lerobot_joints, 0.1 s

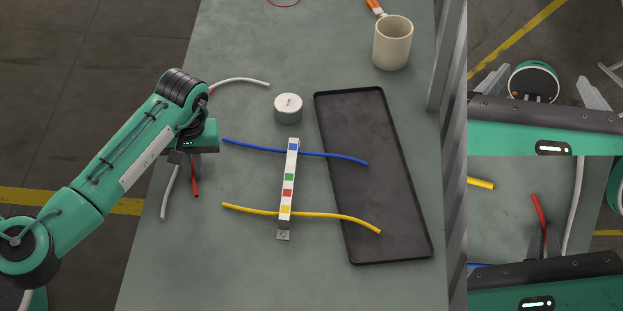R joints 51 69 -41 91 77 -101 -40, 561 -546 17, 1 0 -100, -82 58 -1, 7. L joints 99 11 -79 75 -85 104 -114, 633 -16 188, 0 0 -100, 0 -100 0, 110. Torso joints 533. Camera 121 -1349 1107, 36 54 -76, 80 -60 -4
{"right_j1.pos": 51.3, "right_j2.pos": 69.2, "right_j3.pos": -41.4, "right_j4.pos": 91.1, "right_j5.pos": 76.8, "right_j6.pos": -101.2, "right_j7.pos": -39.9, "right_grip.pos": 6, "left_j1.pos": 98.6, "left_j2.pos": 10.6, "left_j3.pos": -79.0, "left_j4.pos": 74.7, "left_j5.pos": -85.1, "left_j6.pos": 104.2, "left_j7.pos": -114.5, "left_grip.pos": 100, "t1.pos": 533.0}

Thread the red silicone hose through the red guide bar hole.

{"right_j1.pos": 53.6, "right_j2.pos": 68.7, "right_j3.pos": -41.6, "right_j4.pos": 88.4, "right_j5.pos": 76.5, "right_j6.pos": -102.9, "right_j7.pos": -50.4, "right_grip.pos": 0, "left_j1.pos": 98.6, "left_j2.pos": 10.5, "left_j3.pos": -79.0, "left_j4.pos": 74.7, "left_j5.pos": -85.1, "left_j6.pos": 104.2, "left_j7.pos": -114.5, "left_grip.pos": 100, "t1.pos": 533.0}
